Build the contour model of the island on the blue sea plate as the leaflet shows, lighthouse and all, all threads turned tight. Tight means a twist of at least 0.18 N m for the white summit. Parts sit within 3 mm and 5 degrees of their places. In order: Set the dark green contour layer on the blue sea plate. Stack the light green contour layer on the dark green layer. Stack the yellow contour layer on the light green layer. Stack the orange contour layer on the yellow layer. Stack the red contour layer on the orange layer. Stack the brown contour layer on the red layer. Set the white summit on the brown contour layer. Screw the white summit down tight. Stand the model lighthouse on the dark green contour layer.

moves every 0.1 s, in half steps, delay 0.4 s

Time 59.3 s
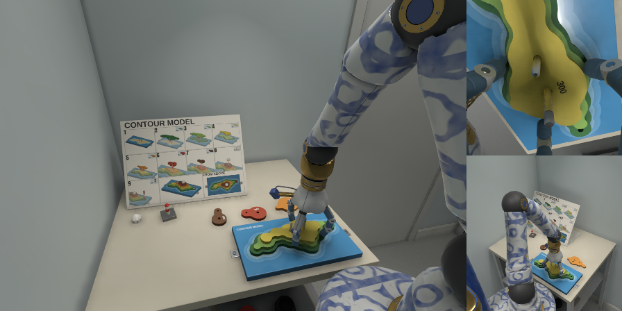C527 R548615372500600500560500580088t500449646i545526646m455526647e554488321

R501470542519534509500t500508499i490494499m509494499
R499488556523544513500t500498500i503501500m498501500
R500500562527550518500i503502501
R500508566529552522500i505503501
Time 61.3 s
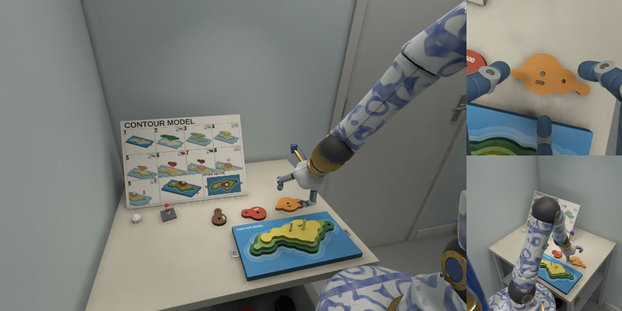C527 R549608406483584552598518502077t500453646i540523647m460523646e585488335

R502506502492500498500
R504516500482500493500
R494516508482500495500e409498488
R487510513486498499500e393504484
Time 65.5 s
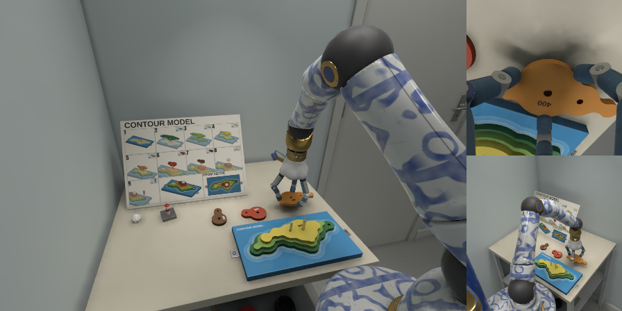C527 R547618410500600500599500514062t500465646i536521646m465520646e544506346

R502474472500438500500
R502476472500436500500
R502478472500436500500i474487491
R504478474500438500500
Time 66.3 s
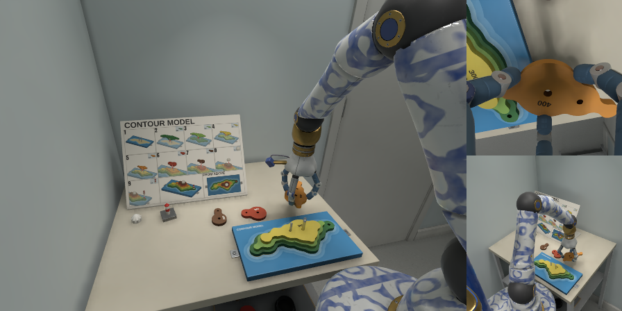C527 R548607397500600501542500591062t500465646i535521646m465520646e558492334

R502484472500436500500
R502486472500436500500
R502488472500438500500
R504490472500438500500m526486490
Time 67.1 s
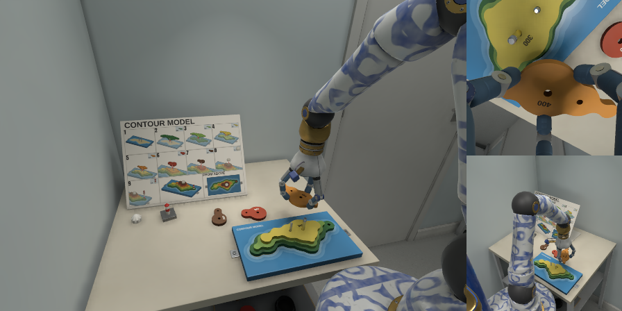C527 R549600386500600500457500590062t500465646i535521646m465520646e567486326

R504500472498436500500
R502500472498438500500
R501502476500444500500
R503504478500450500500
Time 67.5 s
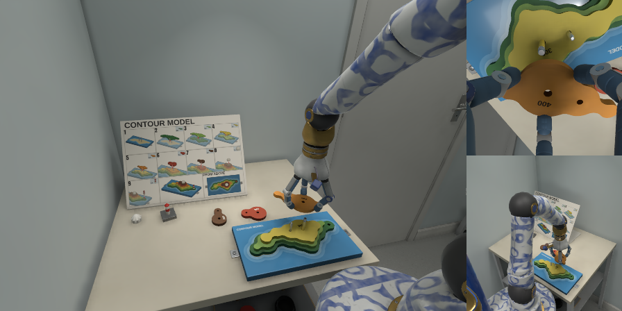C527 R549600379500600501417500556062t500465646i535521646m465520646e571484321

R501508484500462500500
R501516490500478500500
R500514494500490500500
R500506498500496500500
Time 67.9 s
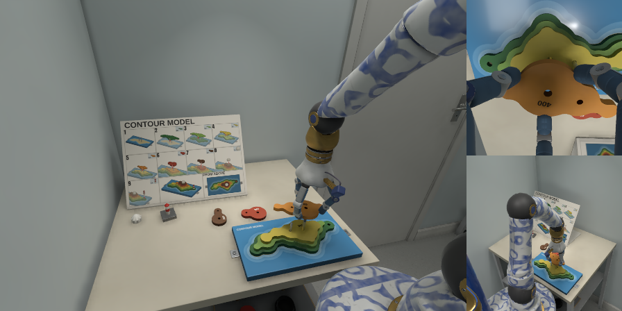C527 R550600374500600500401500517062t500465646i535521646m465520646e574483318

hold
hold
R498502500
R496504500498498498500
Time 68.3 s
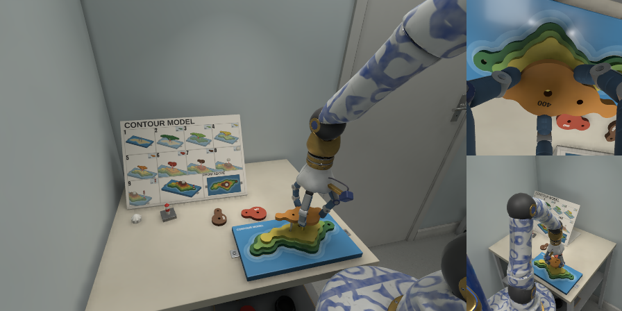C527 R550603372500600500400500506062t500465646i535521646m465520646e573483319

R498508500
R500512500
R500514500
R500514500
R500514500
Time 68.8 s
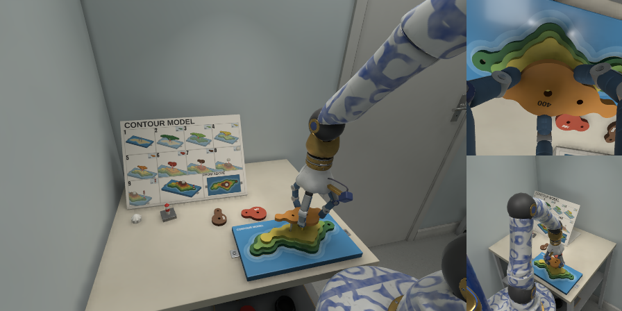C527 R549603372501600499400501505062t500465646i535521646m465520646e572483320

R500512500
hold
R500502500
Rm527487490
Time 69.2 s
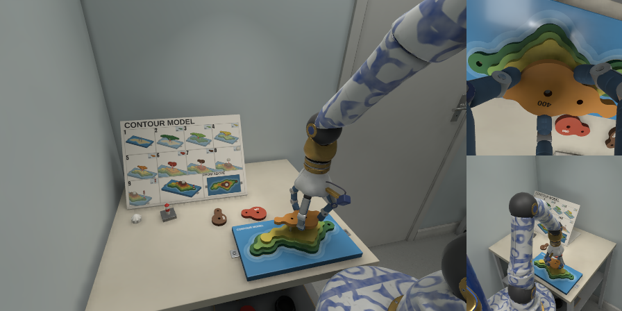C527 R549606372501600499400501505062t500465646i535521646m465520646e571484322

hold
R500502500
R500516500
R500530500e479510519
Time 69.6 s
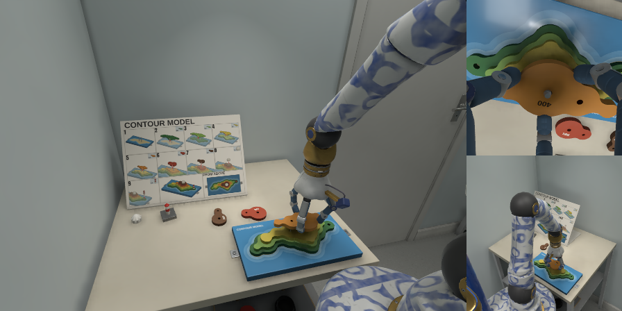C527 R549608372501600499400501505062t500465646i535521646m465521646e571484323

R500532500
R500526500t500514496i480490495m520489494
Rt500505499i493497499m507496499
R500504500t500499500i500501500m499500500
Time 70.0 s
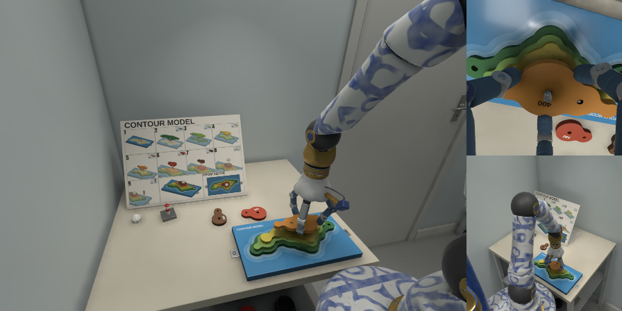C527 R549611373501600499400501505062t500465646i536521646m465521646e569486325

Rt500499500i501501500m499501500
Rt500498500i501501500m499501500
Rt500498500i502501500m499501500
Rt500492500i505503500m496503500
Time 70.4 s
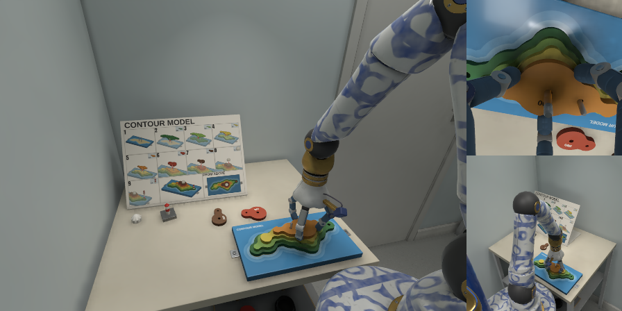C527 R549614372501600499400501505065t500464646i537522646m464522646e567487327

Rt500490500m494503500
Rt500492500i503501500m496502500
Rt500497500i500499500m499500500
Ri498499500m502499500
hold
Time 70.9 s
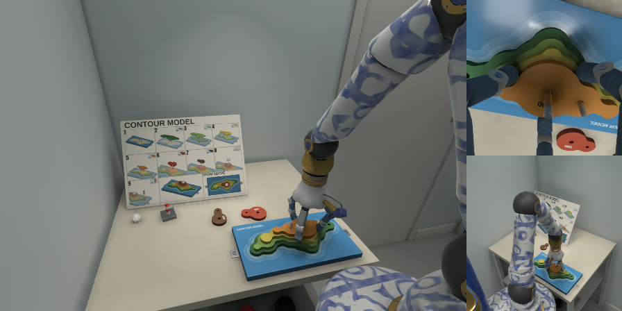C527 R549615372501600499400501505073t500458646i540524646m461523646e567487327

Rm501499500
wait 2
R500478500
R498454502502500500500t500503500i498498500m502498500
R489438509508500504500t500505500i496497500m504497500
R477438521515498509500t500505500i496497500
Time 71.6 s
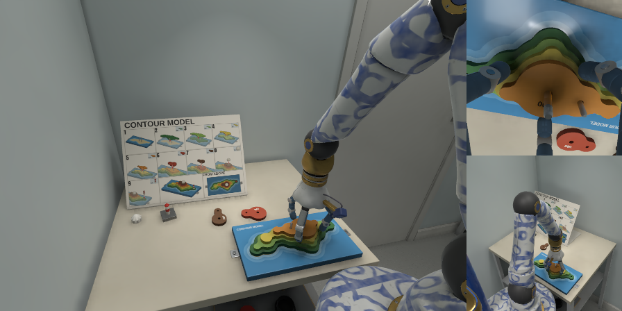C527 R549615372501600499400501505077t500453646i540524646m460524646e567487327

R453454543529498518500t500504500i496498500m504498500
R430478564540496526500t500505499i493496499m507496499
R417504575544496529500t500501500i498499500m502499500
R415524575542496527500t500506499i493496499m507496499
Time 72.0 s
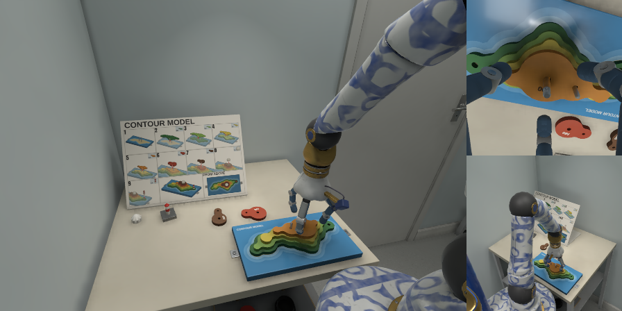C527 R548605374499600503400498505071t500457646i538522646m462522646e572483319

R424536568537496524500t500499501i502501501m498501501
R439538556529498520500
R457532542521500515500
R472522524513500509500
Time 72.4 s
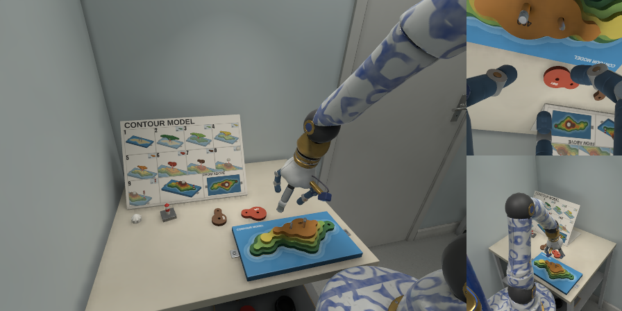C527 R533602388482594530402481499061t500461646i533519646m467519646e569484322

R487512511508498504500
hold
R500502500500500502500
hold
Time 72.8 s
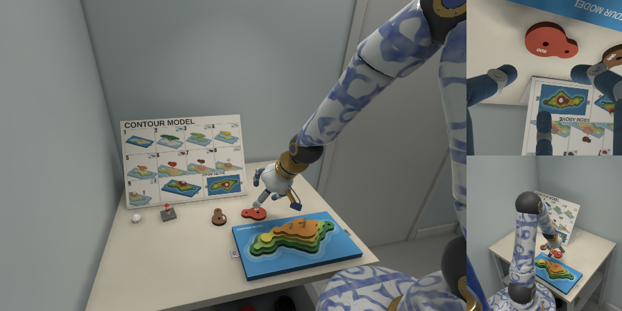C527 R521609400471584546405471493063t500460647i534520647m465520647e564489333

hold
R500506500490500493500
R500516500479500487500
R496526504465500478500
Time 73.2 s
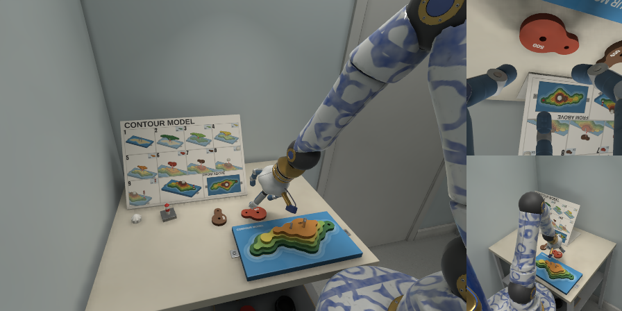C527 R520610401469582548405469492064t500460647i534520647m465520647e565490334

R496532504456500469500
R496534504452500467500
R498534504456500469500
R500536504465500476500
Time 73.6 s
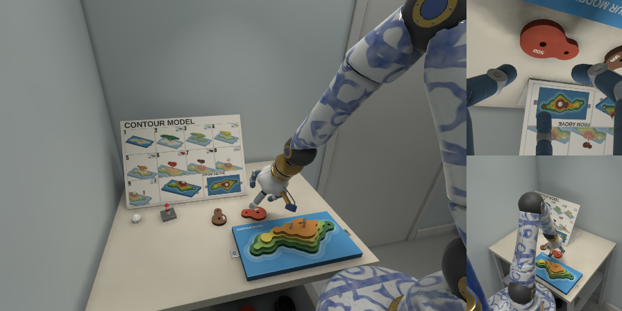C527 R520612401475589539403475495064t500460647i534520647m465520647e560492335

R500538502477500485500
R500536500489500491500
R500528498t500503500i497499500m503498500
R500516498t500506500i495497500m505497500
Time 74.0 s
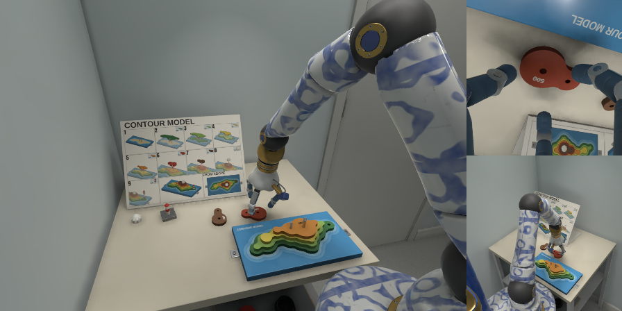C527 R520619401493599511400493500064t500460647i535520647m465520647e550499342

hold
R502504500t500506500i495497500m505498500
Rt500506500i495497500m505498500
Rt500501500m501500500
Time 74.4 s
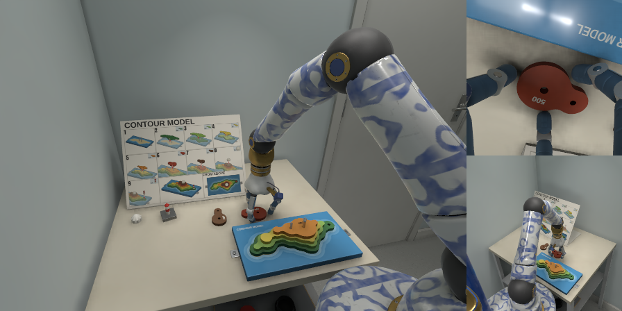C527 R520626401501600500400501500062t500462647i534519647m466519647e545507348

Rt500507497i490494497m510494497
Rt500514495i481489493m520489493
R502504500500500500500t500521492i474485488m527484488
Rm526485489
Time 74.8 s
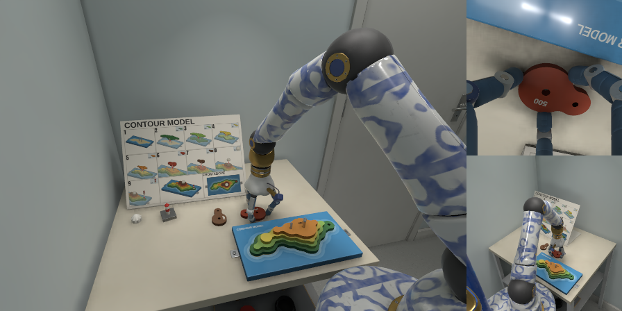C527 R520626401501600500400501500053t500468647i530517647m469518647e546507348

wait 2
R502482498
R504460494
R519440479500498500500
R540430462500496500500
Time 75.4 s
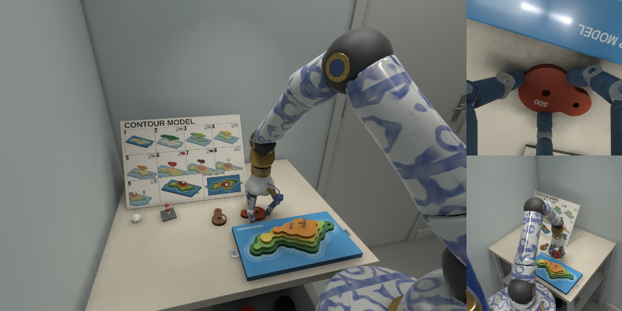C527 R520626401501600500400501500051t500469646i530517646m470518646e546507348

R557422449500494500500
R566424440498494500500
R574434430498494498500
R579448427498494498500
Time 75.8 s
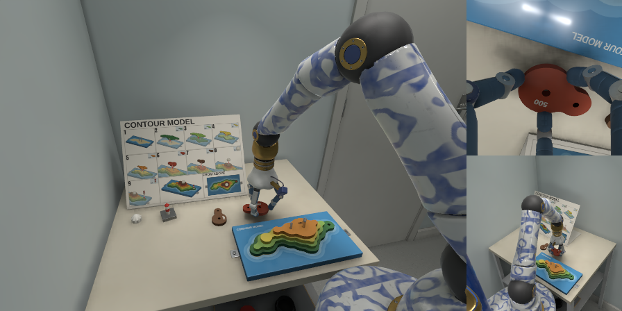C527 R523617398501600500400501499051t500469646i530517646m470518646e549502344

R574470430498494498500
R566492440498494500500
R545510459
R526516475498498498500
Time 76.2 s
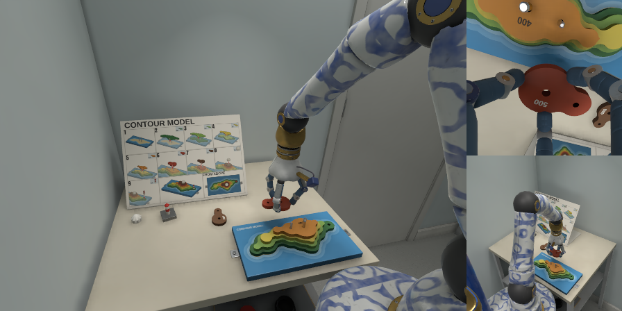C527 R539601382500600500400500494051t500469646i530517646m470518646e565486326

R511512491
hold
hold
hold
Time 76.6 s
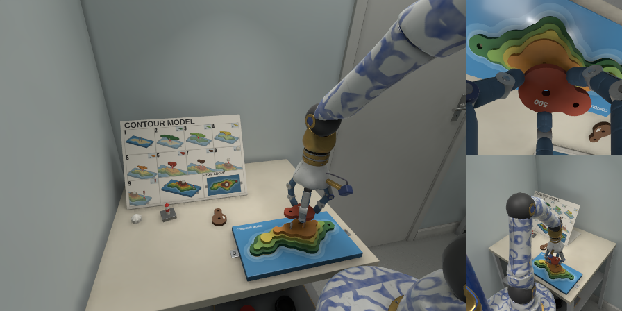C527 R549602373500600499400500492051t500469646i530517646m470518646e572483319

R500502500
R500506498502500500500
R500510498
R500512500
R502514500i474487489m525485489
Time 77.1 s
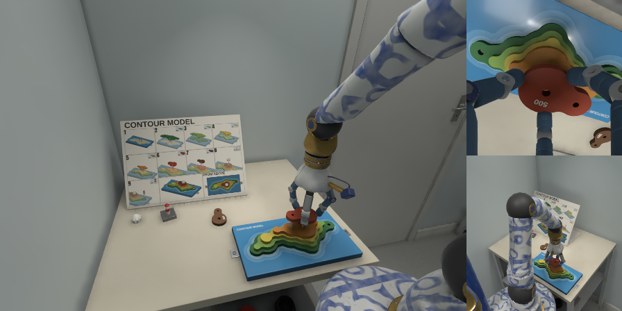C527 R549603372501600499400501491051t500469646i530517646m470518646e572483319

R502514500
R500514500
R498512500
R500506500
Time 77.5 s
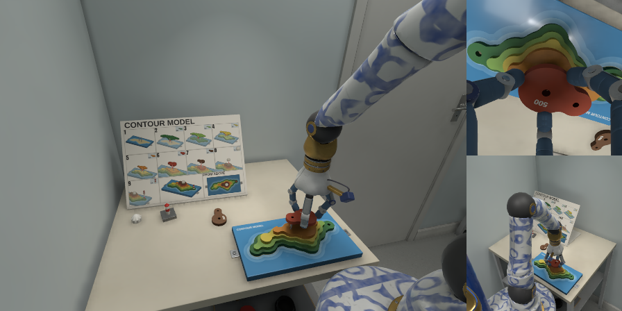C527 R549605372501600500400501491051t500469646i529517646m470518646e571484320

hold
R500500500500500502500
hold
hold
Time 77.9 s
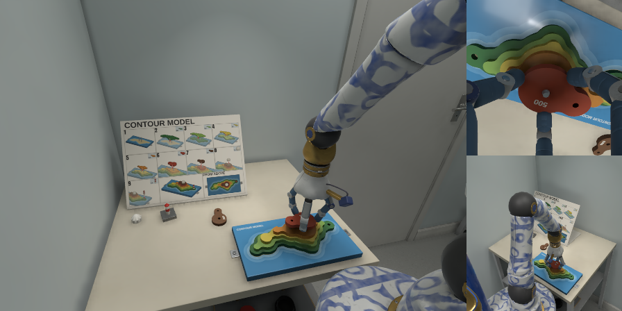C527 R549608372501600500400501491051t500469646i529517646m469518646e570484322

R500510500
R500520500
R500522500e483506511
R500516500t500514495i481489493m519489493
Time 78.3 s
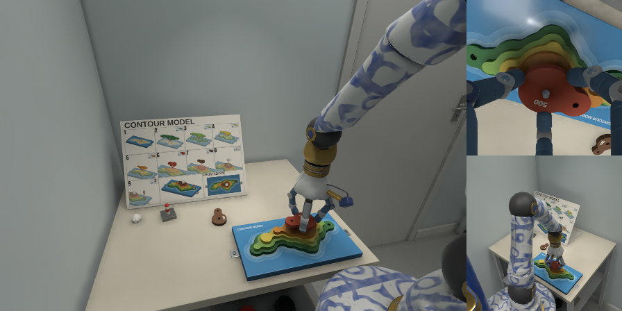C527 R549608372500600500400500491051t500469646i529517646m469518646e570484322

R500508500t500505498i493496498m507496498
Rt500499500i500501500m499500500
Rt500499500i501501500m499501500
Rt500499500i501501500m499501500
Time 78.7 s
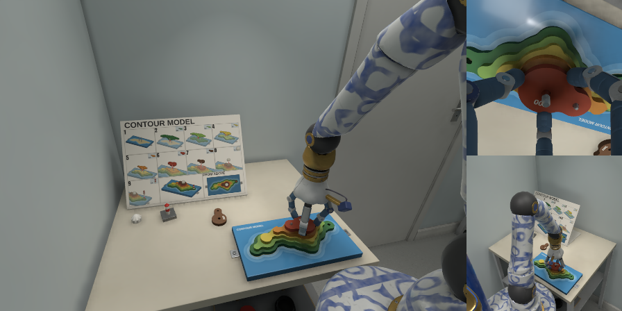C527 R549612372500600500400500491051t500469646i529517646m469518646e567486325

Rt500498500i502501500m499501500
Rt500493500i505503500m496503500
Rt500490500i506503500m494503500
Rt500493500i504502500m496502500
Rt500497500m499500500
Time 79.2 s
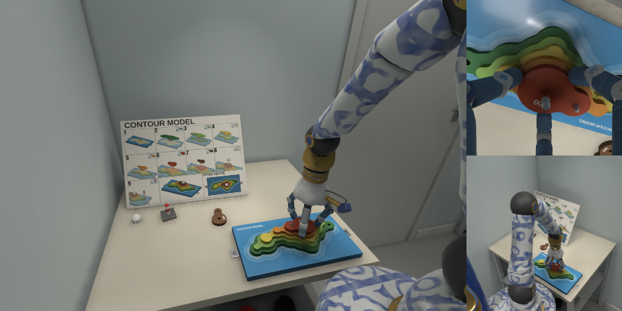C527 R549612372500600500400500491056t500466646i531518646m467519646e567486325

hold
hold
R500478500
R500458500t500503500i498499500m502499500
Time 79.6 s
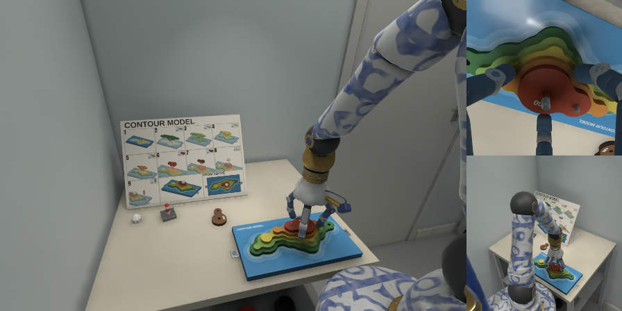C527 R549612372500600500400500491069t500457646i536521646m463521646e567486325

R492446502504506502500t500505500i496498500m504498500
R480444507508516506500m504498500
R461458512511528511500t500504500i497498500m504498500
R449476513513540517500t500505499i494497499m506497499
R437488516515548523500t500501500i499499500m501499500
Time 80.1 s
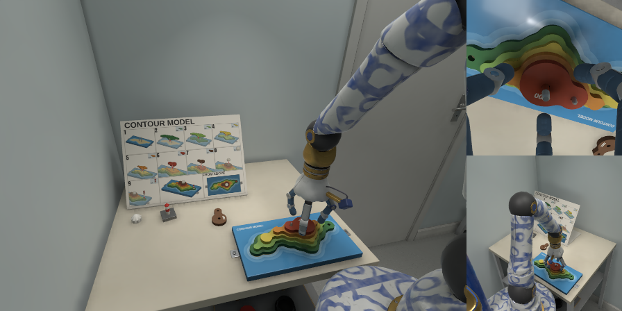C527 R549608372500600500400500491068t500458646i536521646m463521646e569484322

R433494518515552525500t500505499i494496499m507496499
R429500518512554527500t500499501i501500501m499501501
R427504520510554531500
R427508520506554532500i503502501
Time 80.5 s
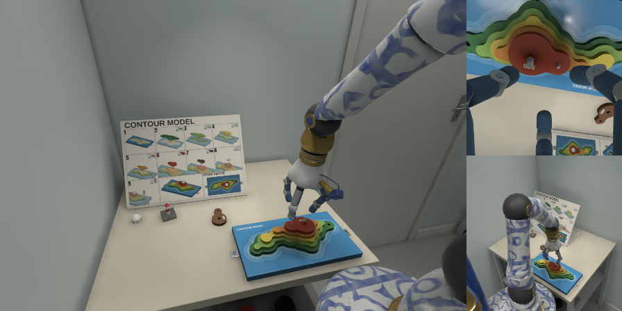C527 R540599375492599510402490515055t500465646i530518646m469518646e573482315

R427512520502552534500t500499500
R425518520500552534500
R425522520498552534500
R425526522494550536500
